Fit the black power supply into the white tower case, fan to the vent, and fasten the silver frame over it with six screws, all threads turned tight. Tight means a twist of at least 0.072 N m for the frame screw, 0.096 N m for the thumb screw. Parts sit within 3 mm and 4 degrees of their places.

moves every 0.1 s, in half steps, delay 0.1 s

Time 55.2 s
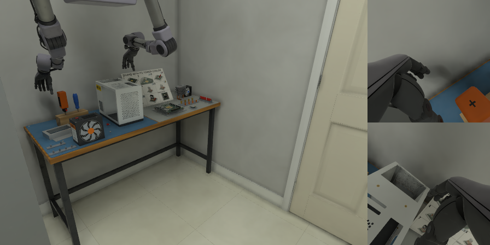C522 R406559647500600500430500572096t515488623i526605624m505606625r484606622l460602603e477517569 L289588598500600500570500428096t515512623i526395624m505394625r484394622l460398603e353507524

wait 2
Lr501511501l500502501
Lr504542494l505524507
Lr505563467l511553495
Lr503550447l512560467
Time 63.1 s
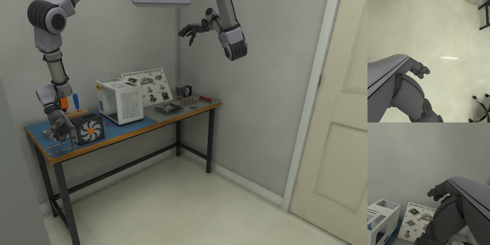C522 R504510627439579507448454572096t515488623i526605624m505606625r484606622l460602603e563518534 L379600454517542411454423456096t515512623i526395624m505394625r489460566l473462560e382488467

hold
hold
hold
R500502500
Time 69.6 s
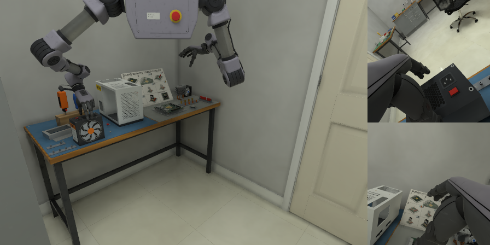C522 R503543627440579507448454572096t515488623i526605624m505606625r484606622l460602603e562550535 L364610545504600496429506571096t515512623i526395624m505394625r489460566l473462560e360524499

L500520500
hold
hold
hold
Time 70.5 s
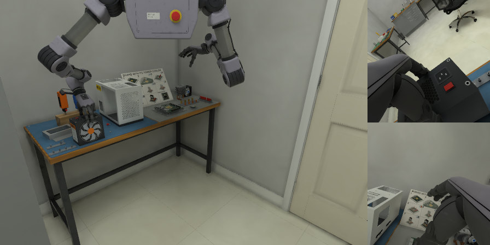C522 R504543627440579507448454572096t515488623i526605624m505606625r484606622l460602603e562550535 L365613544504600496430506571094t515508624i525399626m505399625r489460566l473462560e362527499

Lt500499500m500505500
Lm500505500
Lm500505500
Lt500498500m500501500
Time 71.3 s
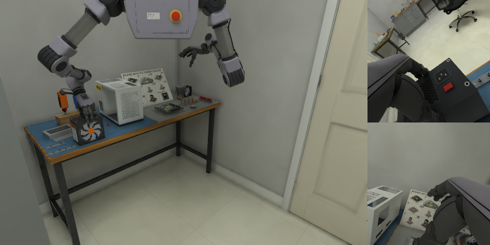C522 R504543627440579507448454572096t515488623i526605624m505606625r484606622l460602603e562550535 L365613544504600496430506571082t514501625i525401626m505406625r489460563l473462557e362527499

Lt504451493i498523503m500525496r500500497
Li499521502r500500497l500500498
Lm500526496r500500497l500500498
hold
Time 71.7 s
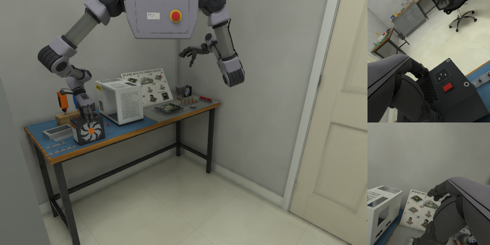C522 R504543627440579507448454572096t515488623i526605624m505606625r484606622l460602603e562550535 L365613545504600496430506571080t513500625i525403627m505405625r489460560l473462555e362527499

Lt507452493i500503500r500499498l500499498
L498500501i499510501
Li498518502m500528496
Lt505456494m500530496
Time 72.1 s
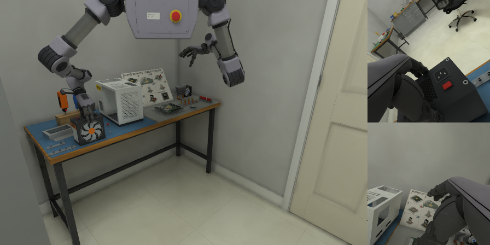C522 R504543627440579507448454572096t515488623i526605624m505606625r484606622l460602603e562550535 L365613545504600496430506571080t515497625i525402626m505403625r488459558l473462553e362527499

Li498518502
hold
Lt504455493i498517502
hold
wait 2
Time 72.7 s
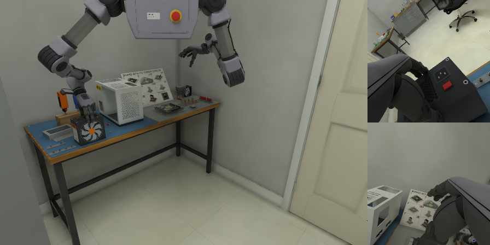C522 R504543627440579507448454572096t515488623i526605624m505606625r484606622l460602603e562550535 L365613545504600496430506571080t514497625i525402626m505403625r488459558l473462553e362527499

Lt501488500i500507501m500509500r500501507l500501506
Lt502469498i499517502m500518499r500500504l500500504
Lt504453492i498526501m500526497r500499500l500499500
Lr500500497l500500498
Lr500500497l500500498
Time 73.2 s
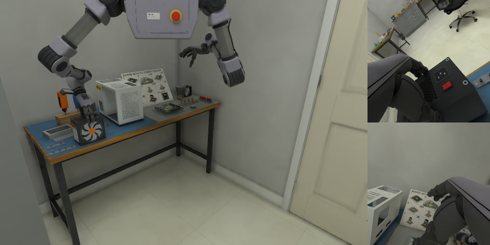C522 R504543627440579507448454572096t515488623i526605624m505606625r484606622l460602603e562550535 L365613544504600496430506571080t513497625i525403626m505403625r488459560l473461555e362527499

Li498524501r500499497l500499498
Lt507453492i499507500r500499498l500499498
Li499512501
Lt507454492m500527497
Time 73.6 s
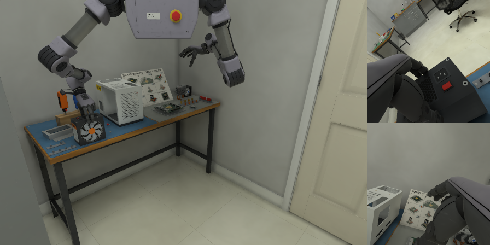C522 R504543627440579507448454572096t515488623i526605624m505606625r484606622l460602603e562550535 L365613545504600496430506571080t513496625i525401625m505401625r488458558l472461553e362527499

Lt506456493m500529497
Lt505457493
Li499514501
Li499513501
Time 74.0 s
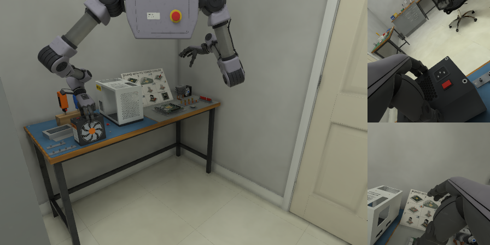C522 R504543627440579507448454572096t515488623i526605624m505606625r484606622l460602603e562550535 L365613544504600496430506571080t515495625i525400624m505401625r488458558l473461553e362527499

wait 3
Lt501487499i499514502m500510501r500501507l500501506
Lt501469496i498523502m500519500r500501505l500501504
Lt503453490i498531501m500527498r500500501l500500501
Li498530501l500500498
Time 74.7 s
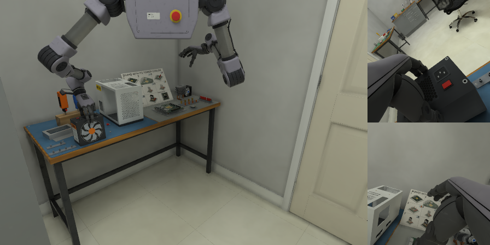C522 R504543627440579507448454572096t515488623i526605624m505606625r484606622l460602603e562550535 L365613544504600495430506571079t514496625i525402624m505401625r489459561l473462556e362527499

Li498529501r500500497l500500498
Lt505452490r500499497l500500498
L497498503l500499498
L497490503
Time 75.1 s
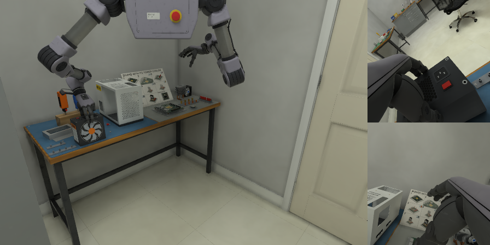C522 R504543627440579507448454572096t515488623i526605624m505606625r484606622l460602603e562550535 L365613544504600495430506571079t513496625i525402625m505401625r488458558l473461553e362527499

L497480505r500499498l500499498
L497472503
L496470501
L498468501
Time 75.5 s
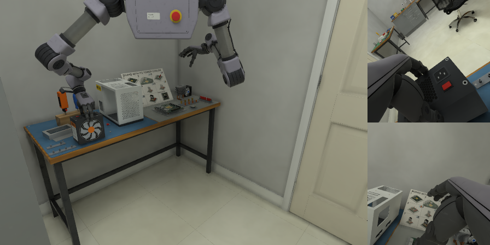C522 R504542627440579507448454572096t515488623i526605624m505606625r484606622l460602603e562550535 L365610545504600496430506571079t514497625i525403625m505402625r488457556l472460552e359523499

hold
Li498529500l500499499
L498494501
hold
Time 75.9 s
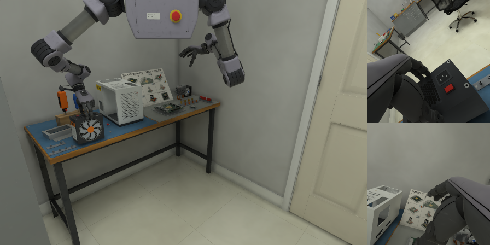C522 R504543627440579507448454572096t515488623i526605624m505606625r484606622l460602603e562550535 L365608545504600496430506571079t514497625i525403625m505403625r488457556l472460551e357521498

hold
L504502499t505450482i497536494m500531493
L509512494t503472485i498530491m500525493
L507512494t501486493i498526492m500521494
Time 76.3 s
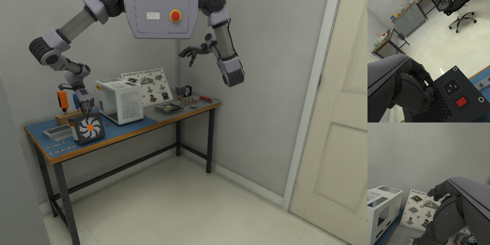C522 R504543627440579507448454572096t515488623i526605624m505606625r484606622l460602603e562550535 L365607544504600495430506571000t519440609i522436623m505440619r488457556l472459551e356519498

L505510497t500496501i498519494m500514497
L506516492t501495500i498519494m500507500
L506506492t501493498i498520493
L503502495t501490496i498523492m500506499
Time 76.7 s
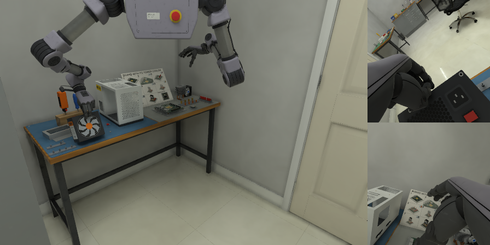C522 R504543627440579507448454572096t515488623i526605624m505606625r484606622l460602603e562550535 L367608543504600496430506571000t518441613i522437624m505448619r488457556l472459551e358521497

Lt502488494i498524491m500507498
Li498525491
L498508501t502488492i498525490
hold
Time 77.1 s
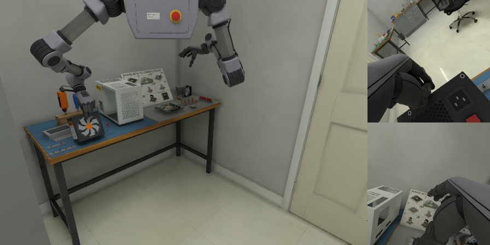C522 R503543627440579507448454572096t515488623i526605624m505606625r484606622l460602603e562550535 L366609542504600496430506571000t517441614i522438626m505452618r488457556l472459551e358521497

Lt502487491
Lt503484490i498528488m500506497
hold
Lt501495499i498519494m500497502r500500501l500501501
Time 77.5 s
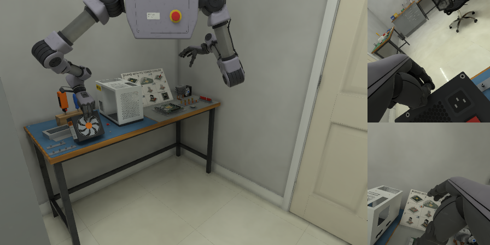C522 R504543627440579507448454572096t515488623i526605624m505606625r484606622l460602603e562550535 L366609542504600496430506571000t517440614i522438626m505453618r488457556l472459551e359522497

Lt499524510i501491502m500471509r500502505l500501504
Lt498559511i503467501m500449508r500500506l501503506
Lt498565509i504462499m500450504r500503507l500501505
Lt499558497i503468496m500468498r500501505l500501505
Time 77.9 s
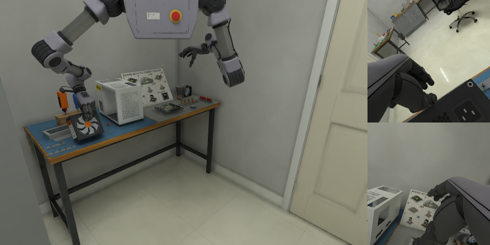C522 R504543627440579507448454572096t515488623i526605624m505606625r484606622l460602603e562550535 L366609542504600496430506571064t515487627i524409628m505407628r488459562l473462556e359522497

Lt500532493r500501504
Lt500510497
Lt500499501
hold
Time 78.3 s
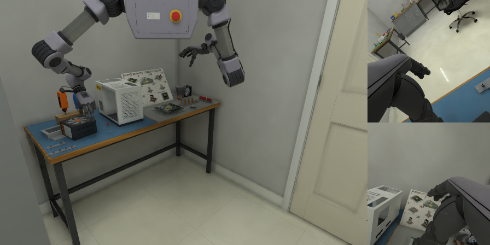C522 R504543627440579507448454572096t515488623i526605624m505606625r484606622l460602603e562550535 L366609542504600496430506571096t515515622i526396625m505394625r489460566l473462559e359522497

Lt500497501
hold
hold
hold
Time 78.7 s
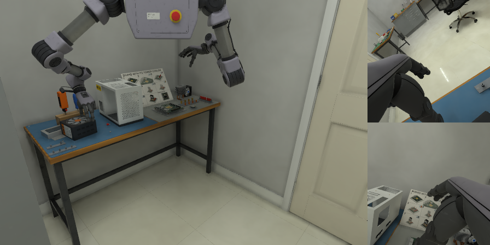C522 R504543627440579507448454572096t515488623i526605624m505606625r484606622l460602603e562550535 L366609542504600496430506571096t516512623i526396625m505394625r489460566l473462559e359522497

hold
hold
hold
hold
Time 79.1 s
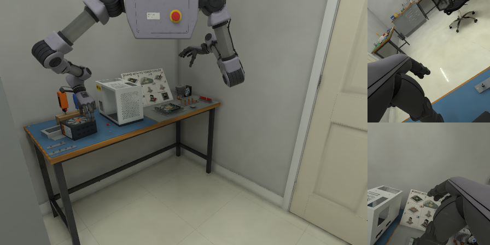C522 R504543627440579507448454572096t515488623i526605624m505606625r484606622l460602603e562550535 L366609542504600496430506571096t516512623i526396625m505394625r489460566l473462559e359522497

hold
hold
hold
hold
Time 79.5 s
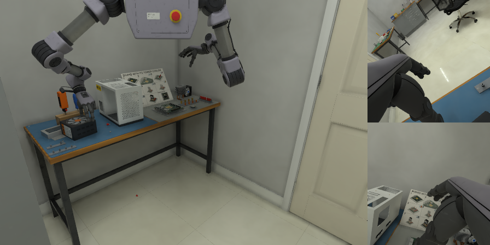C522 R504543627440579507448454572096t515488623i526605624m505606625r484606622l460602603e562550535 L366609542504600496430506571096t516512623i526396625m505394625r489460566l473462559e359522497

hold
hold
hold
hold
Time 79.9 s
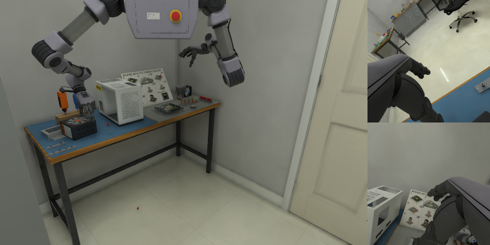C522 R504543627440579507448454572096t515488623i526605624m505606625r484606622l460602603e562550535 L366609542504600496430506571096t516512623i526396625m505394625r489460566l473462559e359522497

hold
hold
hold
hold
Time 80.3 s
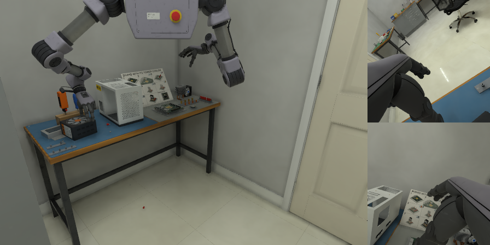C522 R504543627440579507448454572096t515488623i526605624m505606625r484606622l460602603e562550535 L366609542504600496430506571096t516512623i526396625m505394625r489460566l473462559e359522497

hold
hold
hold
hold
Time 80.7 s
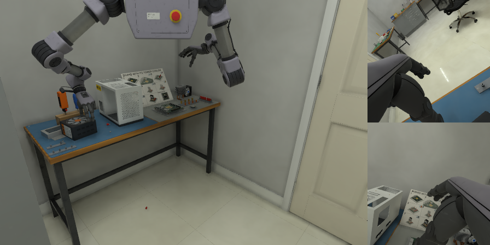C522 R504543627440579507448454572096t515488623i526605624m505606625r484606622l460602603e562550535 L366609542504600496430506571096t516512623i526396625m505394625r489460566l473462559e359522497

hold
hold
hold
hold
